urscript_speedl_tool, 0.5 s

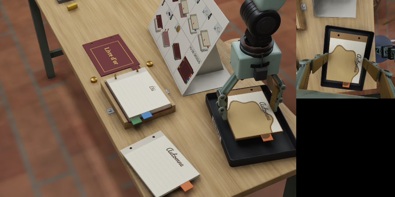R 253 1068 1075, 0 100 0, 99 0 17, 143. Camera 1130, -3 68 73, 100 5 0

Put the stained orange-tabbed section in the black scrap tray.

speedl(in_tool([-0.007, 0.006, 0.078, 0.00, 0.00, 0.00]), a=5)
rq_move(65)
